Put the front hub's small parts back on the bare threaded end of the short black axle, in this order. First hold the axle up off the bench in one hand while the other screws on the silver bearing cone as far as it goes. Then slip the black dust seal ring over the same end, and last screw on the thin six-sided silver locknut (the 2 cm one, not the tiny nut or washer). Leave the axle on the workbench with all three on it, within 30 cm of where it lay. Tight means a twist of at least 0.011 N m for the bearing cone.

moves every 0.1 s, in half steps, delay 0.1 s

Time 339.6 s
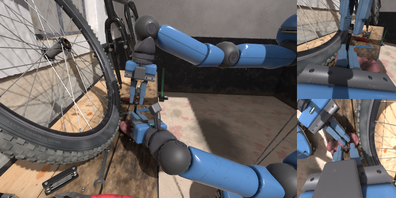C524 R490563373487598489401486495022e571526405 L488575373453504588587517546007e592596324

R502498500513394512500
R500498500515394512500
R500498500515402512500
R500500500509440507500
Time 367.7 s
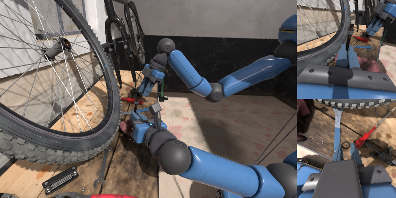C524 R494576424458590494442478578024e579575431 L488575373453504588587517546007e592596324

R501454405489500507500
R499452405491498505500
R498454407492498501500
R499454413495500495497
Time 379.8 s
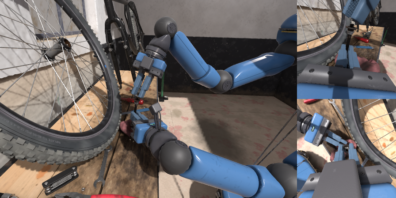C524 R491557373463587468411476538016e573554410 L488575373452503588587517546007e593596324

hold
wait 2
R502500498
R503502496
R503504496502500500500
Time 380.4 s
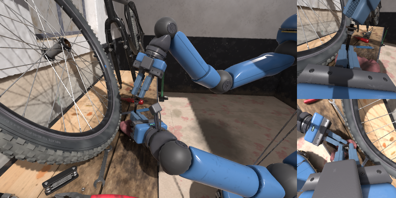C524 R491557373462587468411476538016e573554410 L488575372452503588587517546007e592596324

R500504498
R500504500
R500504500
R498502498
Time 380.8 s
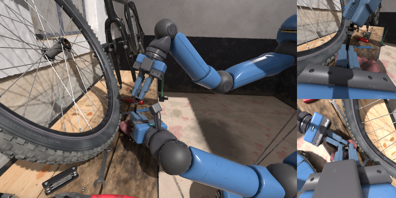C524 R491558372462587469411475538016e574555409 L488575372452503588587517546007e592596324

R496500497
hold
R498500498500500498500
R498500498503500490500
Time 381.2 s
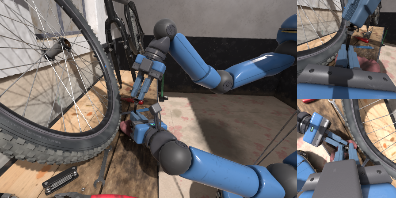C524 R490558372463587469411476538016e574554409 L488575372452503588587517547007e592596324

R498500498508500483500
R498500498511498479500
R500500498513498480500
R502500500510500483500
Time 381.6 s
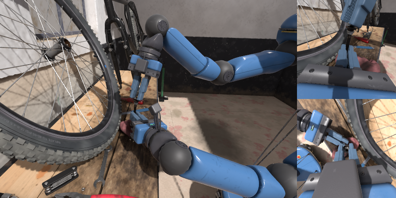C524 R490559372475594475408486536016e571544408 L488575372452503588587517547007e592596324

R502500500506500489500
R502500502503500494500
hold
hold
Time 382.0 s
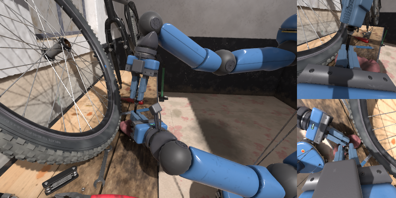C524 R490559372483596479407491536016e570534407 L488575372452503588587517546007e592596324

hold
R500500500500500500508
R500500500500500500510
hold
hold
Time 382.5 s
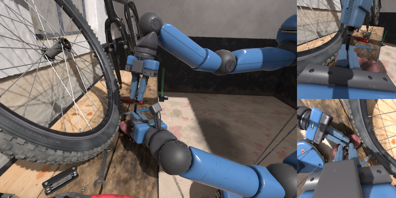C524 R490559372483596479407491536016e570534407 L488574372452503588587517546007e592596324

hold
hold
R502500502506500499500
R503502504511502495500
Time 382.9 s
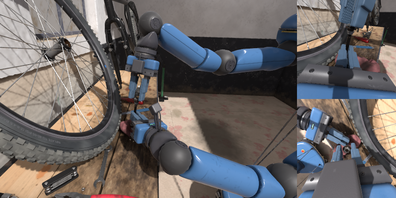C524 R490559372483596480407491536026e570534407 L488575372452503588587517546007e592596324

R503500504513502496500
R503500504513494496500
R504500503514462502500
R502500500513428508500
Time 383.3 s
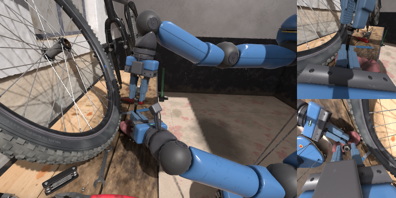C524 R490560373486598488405490530026e571527405 L488575372452503588587517546007e592596324

R500500498513412510500
R500498500513410510500
R502498500513410510500
R502498500511416510500
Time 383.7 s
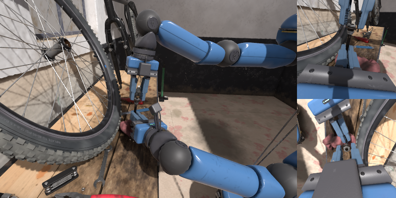C524 R491560373487598489408484465026e571525405 L488575372452503588587517546007e592596324

R500500500507448507500
hold
R500498500500498500500
R502498500500500500497
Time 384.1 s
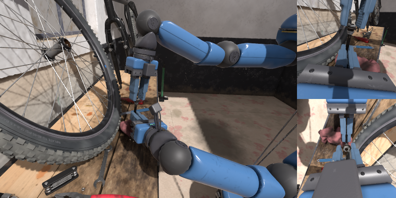C524 R490560373486598489424482438026e571526405 L488575372452503588587517546007e592596324

hold
hold
hold
R500500500500500500497
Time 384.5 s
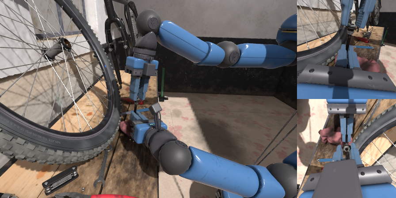C524 R491560373486598489424482437023e571526405 L488575372452503588587517546007e592596324

hold
R500498500500500500497
hold
R502498500500500500497
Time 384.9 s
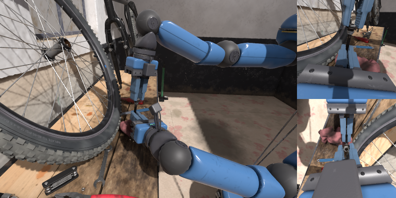C524 R490560373486598489424482437018e571526405 L488575372452503588587517546007e592596324

hold
hold
R500500500
R500500500498508500500
R500500500493544495500
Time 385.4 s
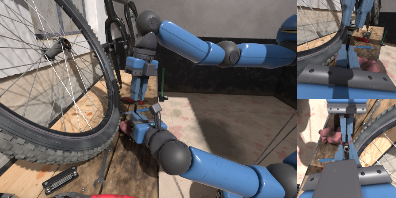C524 R491560373486598489423482438017e571526405 L488575372452503588587517546007e592596324

R500500500489582490500
R500500500487600488500
R502500500485602490500
R502500500485604490500
